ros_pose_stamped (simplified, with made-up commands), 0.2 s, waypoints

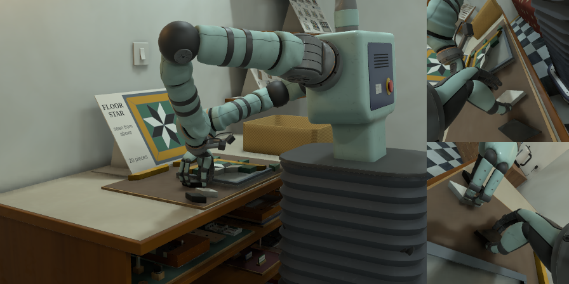R 435 156 28, 0 0 -100, 27 96 0, 28, tips 13 18 105, 20 59 105, 5 59 105. L 346 213 51, -1 0 -100, -37 93 0, 42, tips 13 -12 105, 20 -66 105, 5 -67 105. Base. Camera -441 1390 423, 54 -83 -18, -84 -54 0
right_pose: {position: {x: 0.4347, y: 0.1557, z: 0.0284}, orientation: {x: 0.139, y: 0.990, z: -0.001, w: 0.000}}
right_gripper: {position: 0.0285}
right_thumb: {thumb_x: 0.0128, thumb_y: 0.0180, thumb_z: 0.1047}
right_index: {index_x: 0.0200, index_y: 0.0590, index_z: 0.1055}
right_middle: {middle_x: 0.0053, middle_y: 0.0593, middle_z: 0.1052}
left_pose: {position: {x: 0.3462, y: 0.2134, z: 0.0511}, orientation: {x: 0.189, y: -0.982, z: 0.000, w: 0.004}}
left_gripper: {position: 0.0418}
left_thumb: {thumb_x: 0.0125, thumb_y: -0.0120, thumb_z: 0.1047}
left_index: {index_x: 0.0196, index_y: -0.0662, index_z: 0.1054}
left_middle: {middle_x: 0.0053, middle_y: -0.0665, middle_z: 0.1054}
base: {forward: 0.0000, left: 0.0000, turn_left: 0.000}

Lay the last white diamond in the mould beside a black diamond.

right_pose: {position: {x: 0.4346, y: 0.1559, z: 0.0284}, orientation: {x: 0.139, y: 0.990, z: -0.001, w: 0.000}}
right_gripper: {position: 0.0125}
right_thumb: {thumb_x: 0.0138, thumb_y: 0.0300, thumb_z: 0.1027}
right_index: {index_x: 0.0190, index_y: 0.0550, index_z: 0.1045}
right_middle: {middle_x: 0.0053, middle_y: 0.0553, middle_z: 0.1042}
left_pose: {position: {x: 0.3463, y: 0.2133, z: 0.0511}, orientation: {x: 0.189, y: -0.982, z: 0.000, w: 0.004}}
left_index: {index_x: 0.0196, index_y: -0.0659, index_z: 0.1058}
left_middle: {middle_x: 0.0053, middle_y: -0.0672, middle_z: 0.1054}
base: {forward: 0.0001, left: -0.0005, turn_left: 0.000}
